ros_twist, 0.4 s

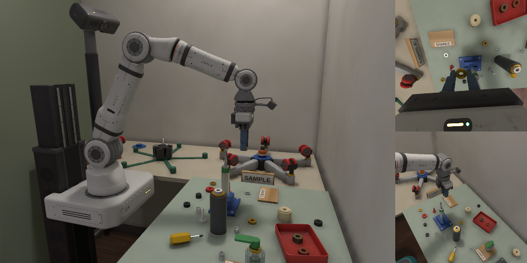R 577 75 213, 0 0 -100, 0 -100 0, 26. Camera 704 -821 465, -30 93 -22, 95 31 -1

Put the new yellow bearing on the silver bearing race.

twist: {linear: {x: -0.110, y: -0.093, z: 0.070}, angular: {x: 0.00, y: 0.00, z: 0.00}}
gripper: {position: 0.000}
